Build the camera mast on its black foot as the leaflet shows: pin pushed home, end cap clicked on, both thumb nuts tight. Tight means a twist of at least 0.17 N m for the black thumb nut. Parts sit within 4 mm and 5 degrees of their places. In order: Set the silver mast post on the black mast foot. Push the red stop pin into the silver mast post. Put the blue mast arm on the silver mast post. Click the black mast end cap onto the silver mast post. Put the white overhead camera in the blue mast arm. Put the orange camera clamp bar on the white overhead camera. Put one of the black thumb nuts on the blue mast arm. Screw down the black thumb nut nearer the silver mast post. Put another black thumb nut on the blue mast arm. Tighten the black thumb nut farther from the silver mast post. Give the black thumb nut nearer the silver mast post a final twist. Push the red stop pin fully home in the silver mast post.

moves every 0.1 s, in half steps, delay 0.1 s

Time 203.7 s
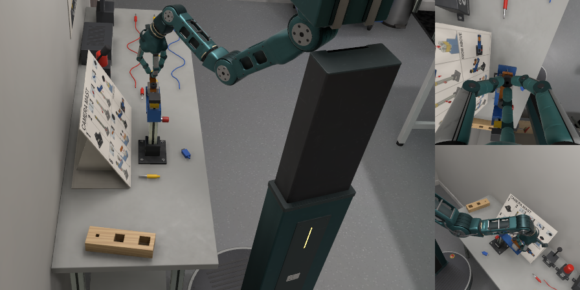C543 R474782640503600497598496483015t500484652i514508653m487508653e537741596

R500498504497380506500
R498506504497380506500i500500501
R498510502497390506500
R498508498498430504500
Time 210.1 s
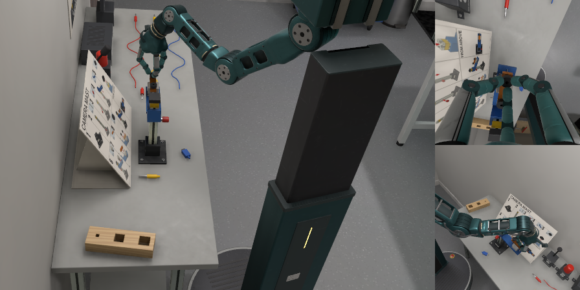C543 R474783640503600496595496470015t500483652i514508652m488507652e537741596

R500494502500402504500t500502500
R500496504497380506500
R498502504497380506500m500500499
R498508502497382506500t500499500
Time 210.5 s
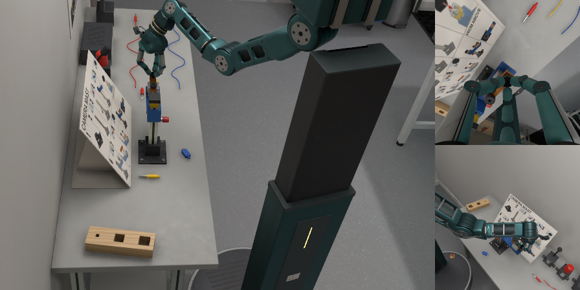C543 R474782640503600497593498536013t500485652i513507652m486508654e536736602

R498510500498408504500
R498508498498454502500i501500500
hold
hold
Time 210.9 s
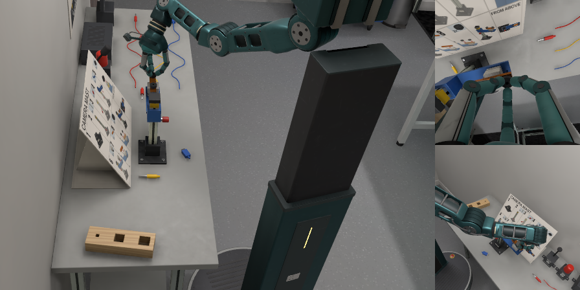C543 R474783641502600497563501578014t500485652i513507652m486508652e530724609

R500512500502550498500i501500501
R500516500502600496500t500499501
R502514498502622496500m501499500
R500512498502624496500
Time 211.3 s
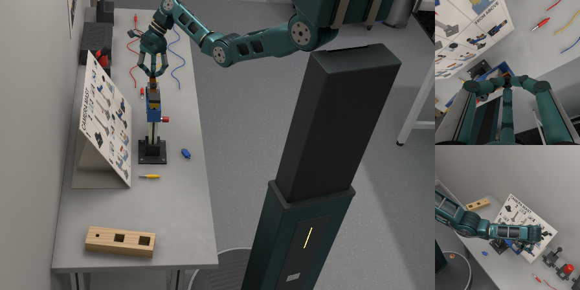C543 R474783641502600497590499544014t500485652i513508652m486508652e534731605

R498510498504626496500
R498504498504610496500
R498498500502528500500
R498492500500438502500
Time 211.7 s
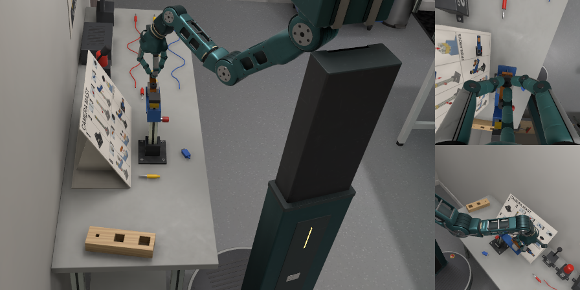C543 R474783640503600497595496469015t500484653i514508653m487508652e538741596

R500494502498390504500
R500498504498380504500i499499500
R500504504497380506500
R498510502497392506500t500501499
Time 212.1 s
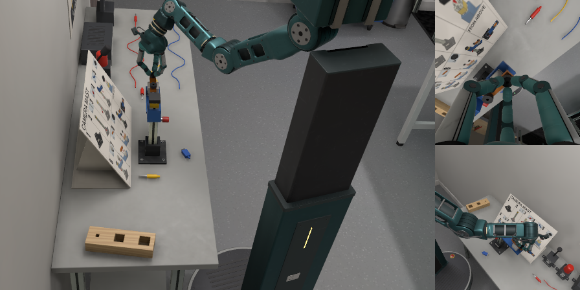C543 R474782640503600497590498544014t500484653i514508653m487507652e535735602

R498514500500470502500
R500516500500560498500
R500516498502612496500
R500514498502624496500i500500499m499500501
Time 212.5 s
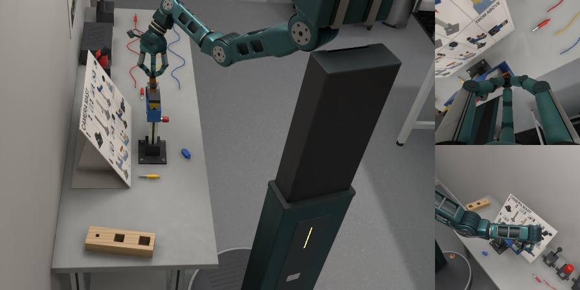C543 R474783641503600497589499546014t500484652i513508653m487507652e534731606

R498510498502626496500
R498504498502616496500
R498498500502538500500
R498494500502444502500t500502500
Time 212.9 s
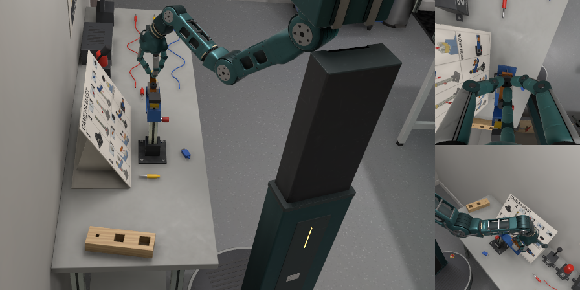C543 R474783640503600496596496473014t500484652i514508652m487507652e537741596

R500494502500392504500
R500496504497380506500
R500504504497380506500t500499500
R498510502497388506500
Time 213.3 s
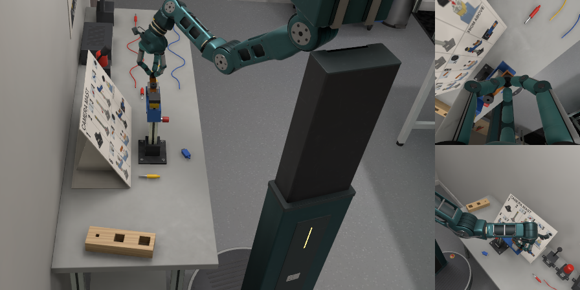C543 R474782640503600497591498542014t500486652i514508652m486508653e536736602

R498514500498460502500
R500516500500552498500
R502516500502610496500i500500501
R502514498502624496500t500499501i500500501m502499499
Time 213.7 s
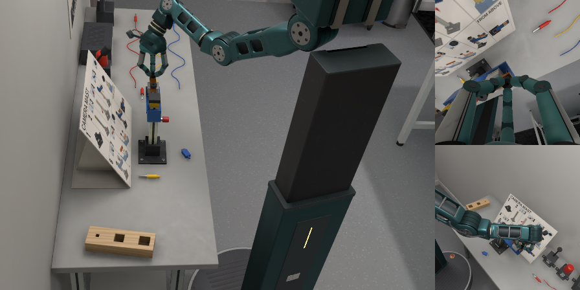C543 R474783641503600497588499548015t500485652i513508652m486508653e533730606

R502510498502626496500
R500506498504622496500
R498494498504586498500
R498480498502540500500
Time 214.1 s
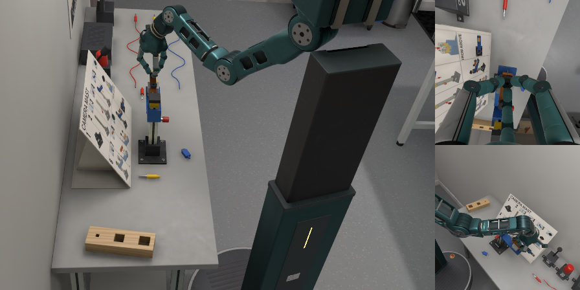C543 R474783641503600497594496466015t500485652i514508652m486508652e537741596

R500480500
hold
R500498502m500500501
hold
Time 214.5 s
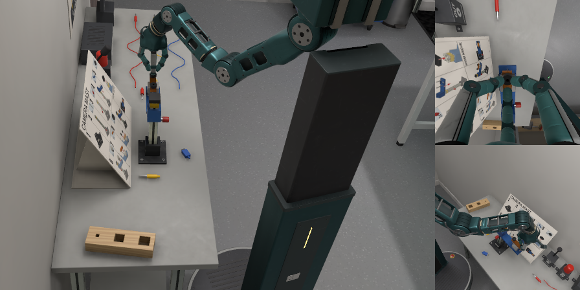C543 R474780640502600497591497458014t500484653i513508653m487507652e537742595

R498500500500498500500t500499500i501501500m498501501
R500500500500476500500t500493500i506503500m494504500
R500502500500448502500t500491500i508505500m492505500
R502502502498432502500
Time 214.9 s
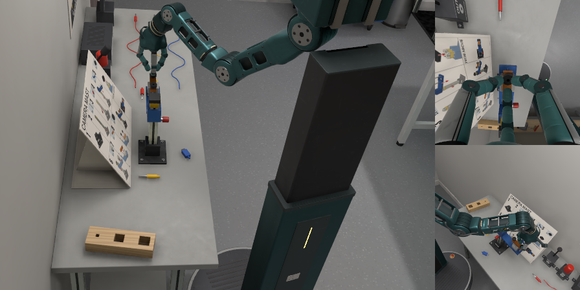C543 R474780640503600497595497469021t500481653i516509653m484509653e537741595

R502502502498428502500
R500500502498428504500
R500502500498426504500
R500502500498426502500
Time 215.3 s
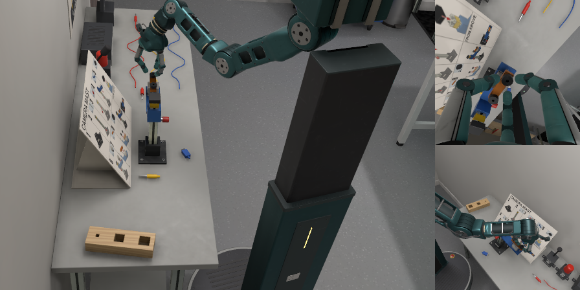C543 R474780641502600497598498520033t500475653i521512653m479512653e536738600

R500502500498428502500
R498500500498428502500
R500500500498430504500
R500506500498452502500
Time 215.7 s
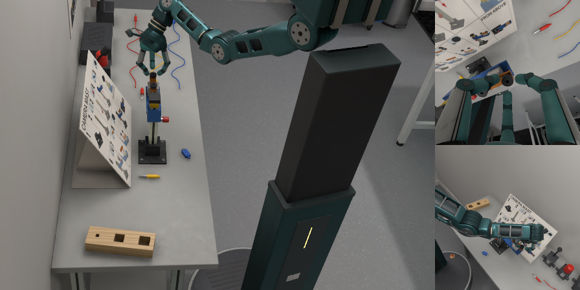C543 R474781640503600497574500567033t500475653i522512653m479512653e533729606

R500516500500480500500
R500520500500496500500
R502518500
R502512500
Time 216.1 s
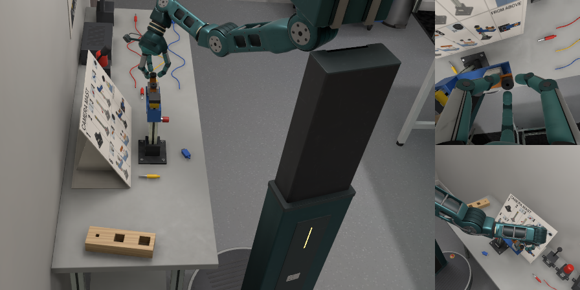C543 R474784640502600497563501578033t500475653i522512653m479512653e530725609

hold
hold
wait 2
Rt500506500i496497500m505497500
R500500500500502500500i495497500
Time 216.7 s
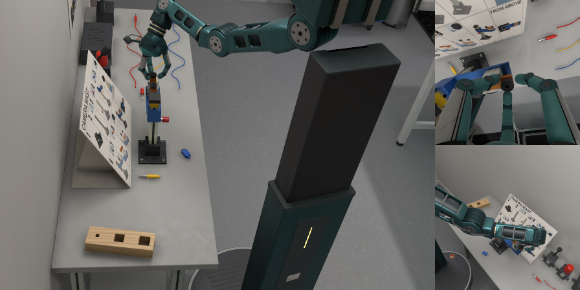C543 R474785640502600497563501578033t500475653i522512653m479512653e530725609

R500500500500504500500t500506500m505497500
R500500500500506500500t500506500i495497500m506497500
R500500500500506500500t500501499i495497499m501499499
R500500500500504500500t500501499i495497500
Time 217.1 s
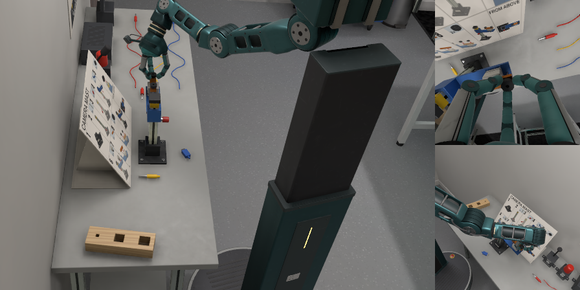C543 R474785640502600497566501575021t500482654i516510653m483510654e531725609

R500500500500504500500t500508496i493496496m509495495
R500500500500512500500t500517493i483490490m521488489
R500500500500548498500t500520490i478488485m525485485
R500500500502584498500
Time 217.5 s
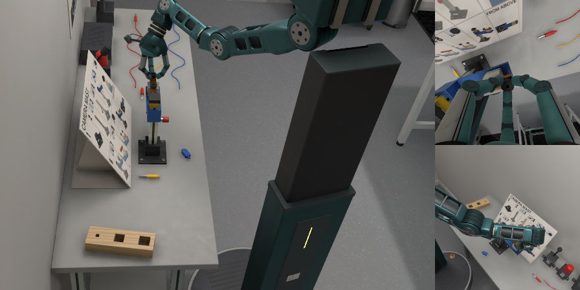C543 R474785640502600497571501570018t500483652i515509653m484509653e531727608

R500500500504604496500t500519490i477487485m524486485
R500500500502608496500t500518491i478487486m523487486
R500500500502610498500
R500500500502602498500
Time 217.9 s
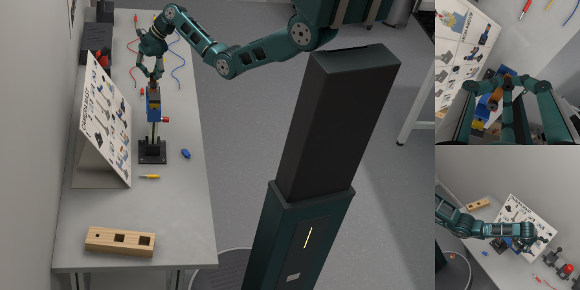C543 R474785640503600497600497503017t500483652i515509652m485509652e537738600

R498498500502566498500
Rt500519490i476486484m524486485
Rt500521489i473485482m526485483
Rt500523487i471483478m529483479
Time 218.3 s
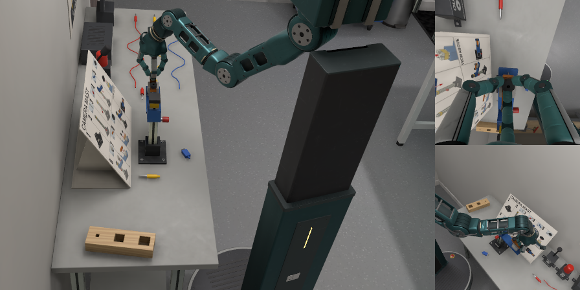C543 R474785640502600497594497465017t500484652i515509653m485509652e538742595

Rt500524486i470482477m530483478
hold
R502498498500502500500
hold
hold
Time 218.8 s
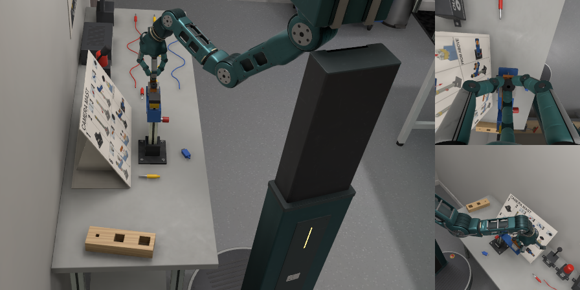C543 R474785640502600497594497465017t500485652i515509652m485509652e538742594

hold
R500498500500502500500t500512494i483490490m516491491
R500498500500504500500t500501500i499500500m501500500
R500500500500506500500t500499500i501500500m499500500
R500500500500506500500t500498500i501501500m499501500
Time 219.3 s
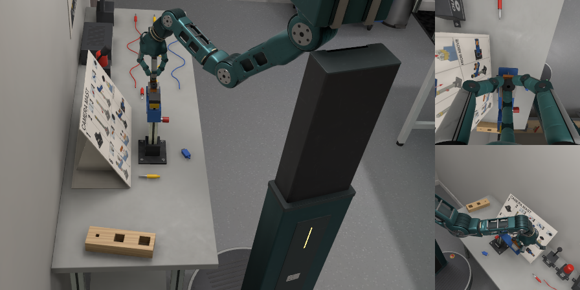C543 R474785640502600497593497463020t500483653i517510653m484509653e538743594

R500500498500506500500t500498499i501501499m499501499
R502500498500506500500t500498499i501501499m498501499
Rt500494500i504502500m496502500
R500500500t500494500i504502500
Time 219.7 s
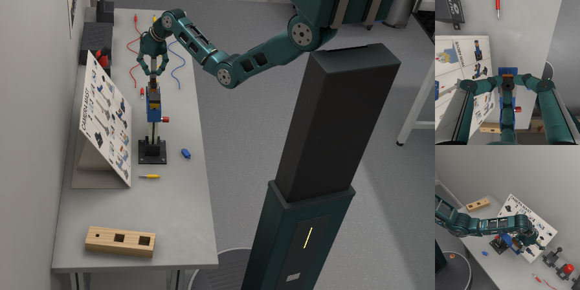C543 R474785640502600497591497460024t500480652i518511652m482510652e538743594

Ri503501500
Rt500499500
hold
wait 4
R500502500500462502500
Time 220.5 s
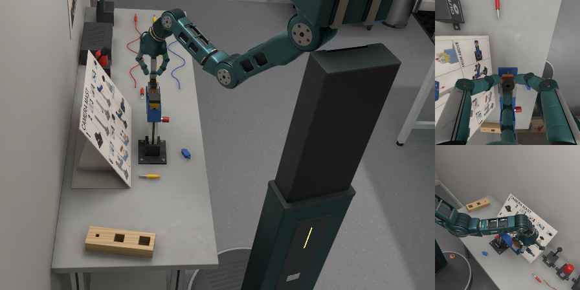C543 R474785640502600497591497459032t500476652i521512653m479512653e538743594

R500502500498422502500
R502500502498404504500
R500500502498404504500
R500500502498404504500
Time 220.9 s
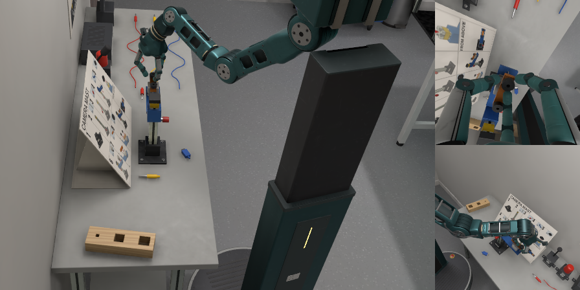C543 R474785640503600497600497494032t500476652i521512653m479512653e538740598

R500498502498410504500
R500498500498444504500
hold
R500500500500496500500
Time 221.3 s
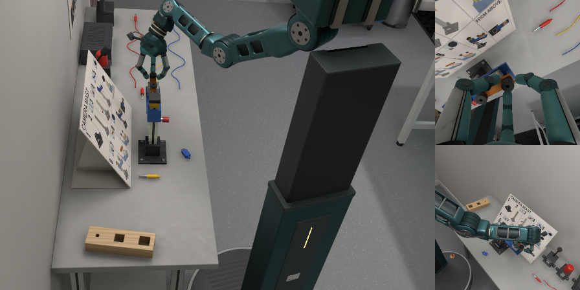C543 R474785640502600497583500556032t500476652i521512653m479512653e534732605

hold
hold
R500500500500504500500t500502500i497499500m503498500
Rt500504500i496497500m505497500
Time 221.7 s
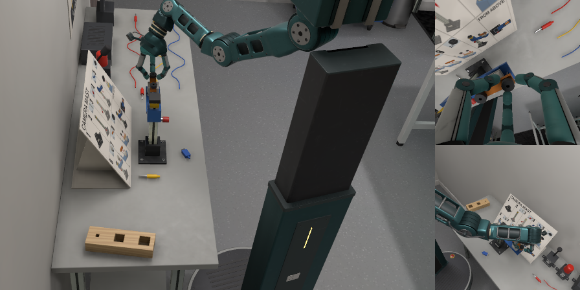C543 R474785640502600497581500559032t500476652i521512653m479512653e534731606

R500500500500506500500t500504500
Rt500504500i495497500m505497500
R500500500500504500500t500504500i495497500m501500499
R500500500500506500500t500504500i495497500m500500499
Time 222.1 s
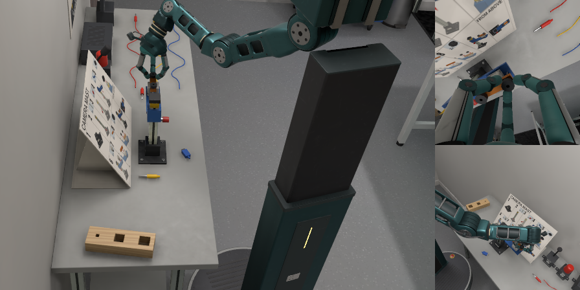C543 R474785640502600497583500556023t500480652i517510653m483510653e534732605

R500502500t500499500i498499499m503499499
R500502500500510498500t500508496i488493493m515491493
R500502500500538498500t500515492i479488487m524486487
R500500500502568498500t500517491i478488486m524486486
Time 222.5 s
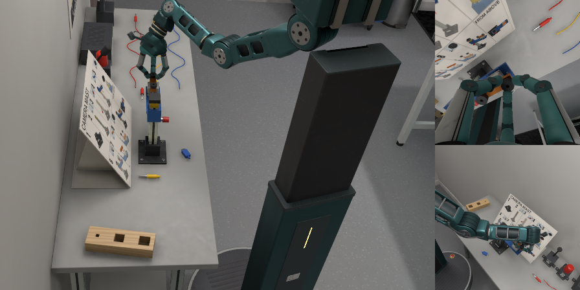C543 R474785640502600497585500552020t500481652i515509653m484509653e534732605

R500500500502582498500i478487486
R500500500502586496500t500518490i476486483m525485483
R500500498502588496500t500520489i473485481m529483480
R498500498502582498500t500521488i472484479m531482477
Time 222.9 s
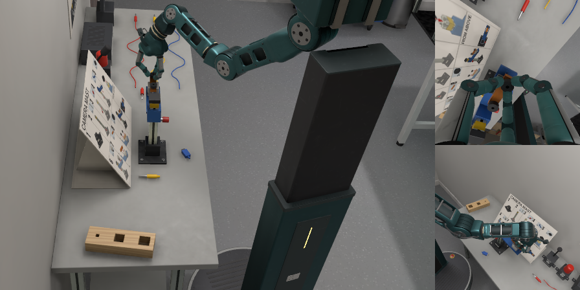C543 R474785640502600497600498501017t500484651i514508652m484509653e538740599

R498500498502552500500i472484480m531482478
R498500498502522500500i473485481
hold
hold
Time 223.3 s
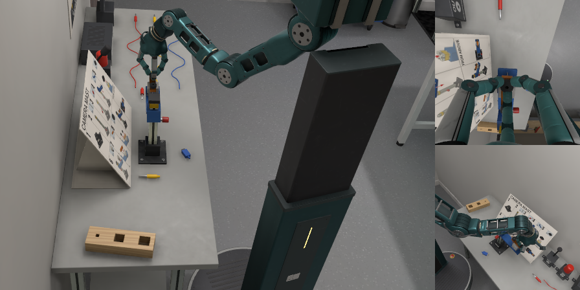C543 R474785640501600497593498463017t500484651i513507651m484509653e538743594

R500502498500502498500t500516492i479489487m525486485
R500500498500504498500t500506497i492496496m509495496
R500500498500506500500t500499500i501500500m499500500
R498502498500508500500t500499500
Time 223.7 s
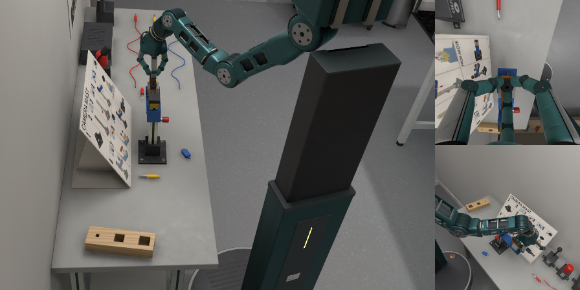C543 R474785641502600497592497462018t500483651i514508652m483510653e538742594

R500502498t500498500i501501500m499501500
R500500498500506500500t500498500i501500499m498501500
Rt500497500i502501499m496502500
Rt500497500i502501499
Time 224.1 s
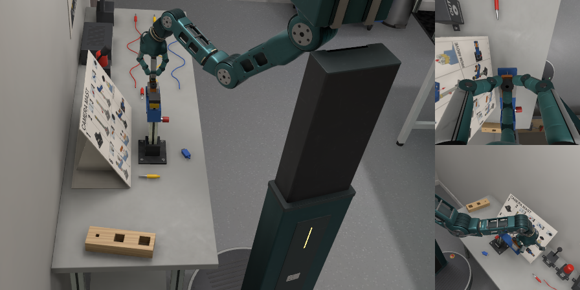C543 R474785640502600497591497458024t500480651i517510652m481511653e538743594

Rt500499500m498501500
R500500500t500501500
R500500500500494500500
R500500500500464500500i499500500
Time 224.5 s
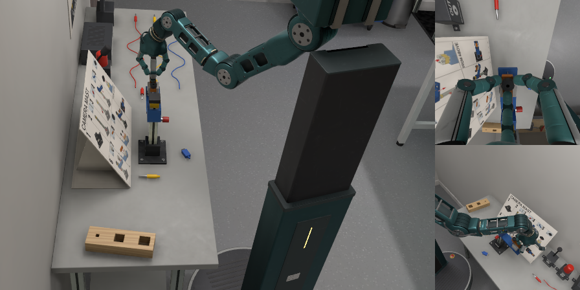C543 R474785640502600497591497458028t500479651i518511651m479512653e538743594

R500500500500434502500
R500500502498418504500
R500500502498420504500
R500500502498448502500
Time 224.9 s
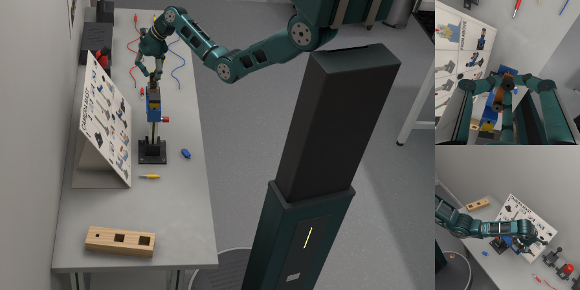C543 R474785640502600497600498503027t500480651i518510652m479512653e538741597

Rt500499500i502501500m499500500
R500498500500496500500
Rt500498500
R502500500
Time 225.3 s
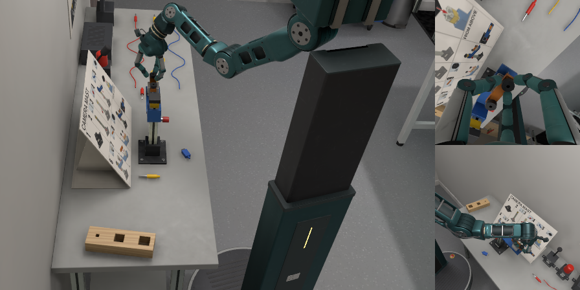C543 R474785640502600497598498520029t500479651i519511652m479512653e537738600

Rt500501501i499500501m504498500
R500502500500504500500t500503501i497498501m505497500
R500500500m505497500
R500500500500504500500t500504500i496498500m506497499
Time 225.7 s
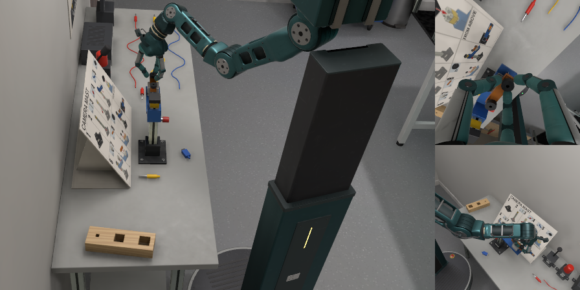C543 R474785640502600497598499518025t500480652i519511653m482511653e537738600

R500500500500506500500t500505500i495497500m506497499
R500500500500506500500t500505500i499500500m501499499
R500500500500504500500t500505498i493496496m508496496
R500500502500504500500t500513492i481489488m519489488
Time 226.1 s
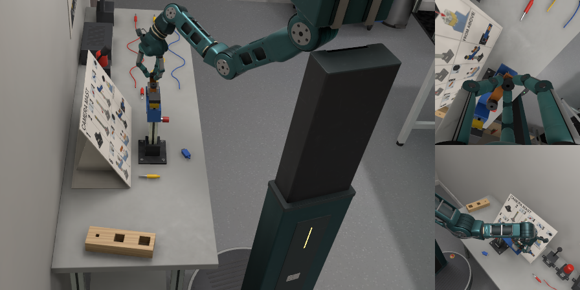C543 R474785640502600497599499515021t500483653i517510653m483510653e537739600

R500500502500510500500t500520488i473484481m528484481
R500500500502532498500t500516491i478488487m523487486
R500498500502554498500t500516491i478487486m523487485
R500498502502566498500t500515492i479488487m521488487
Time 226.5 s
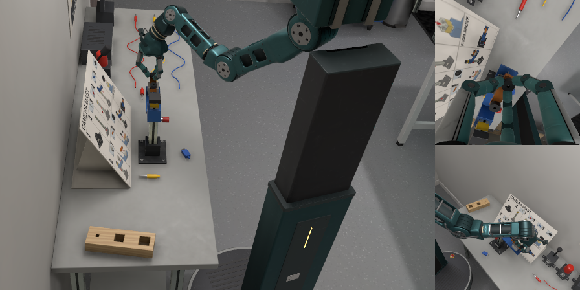C543 R474785640502600497600498499017t500484651i516509652m485508652e538740599

R500498502502566498500t500517491i475486484m523487485
R500500502502542500500t500518490i472484481m526486483
R500500500500518500500t500521488i469483478m529484479
Rt500520488i471484479m531483478
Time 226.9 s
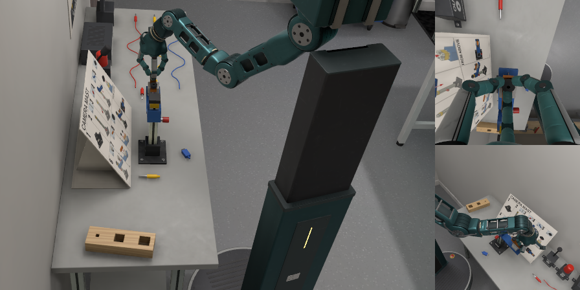C543 R474785640501600497593498463017t500485651i515509652m484509652e538743594

Rm530483479
Ri472484480
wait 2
R498500498
hold
Rt500519489i471485479m531483478
R500500498i471485479m531483478
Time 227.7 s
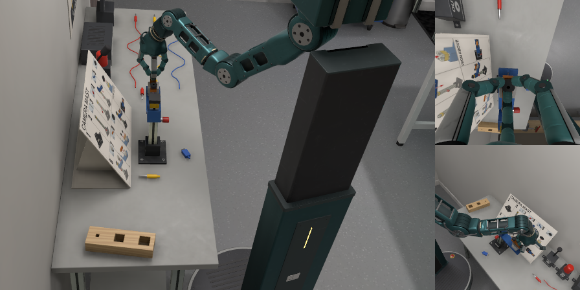C543 R474785640502600497593497463017t500485651i515509652m484509652e538743594

Ri471485479m531483478
Rt500510495i484492491m517491491
R500500498500504500500t500501500i499500500m501500500
R500500498500506500500t500499500i501500500m499500500
R500502498500506500500t500498500i501501500m499501500
R500502498502506500500t500498499i501501499m499501499
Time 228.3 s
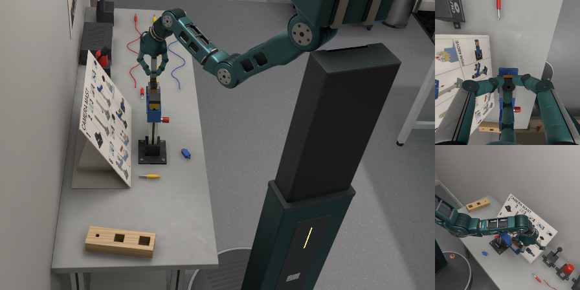C543 R474785640502600496592497461021t500484651i517510653m482510653e538743594

R500502498502506500500t500498499i501501499m498501499
R500500498500504500500t500497499i502501499m496502500
Rt500497500
hold
